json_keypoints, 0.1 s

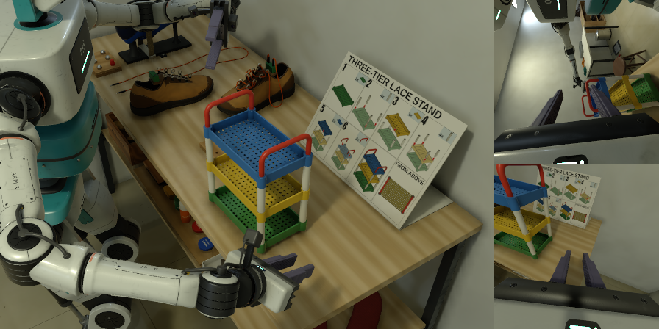R 587 -444 163, 61 60 -52, 70 -71 0, 30. L 434 78 357, -19 -98 -10, -6 11 -99, 70. Camera 449 -1103 979, 5 77 -64, 100 -7 -1
{"right": {"points": [514.6, -516.1, 225.7, 569.7, -426.5, 162.7, 605.0, -462.3, 162.8]}, "left": {"points": [457.1, 194.8, 368.1, 431.5, 82.5, 312.2, 436.9, 72.7, 401.0]}}

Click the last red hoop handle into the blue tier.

{"right": {"points": [514.9, -516.6, 225.2, 569.8, -426.9, 162.2, 605.2, -462.6, 162.2]}, "left": {"points": [456.8, 197.8, 369.8, 430.8, 85.4, 314.1, 436.2, 75.8, 403.0]}}
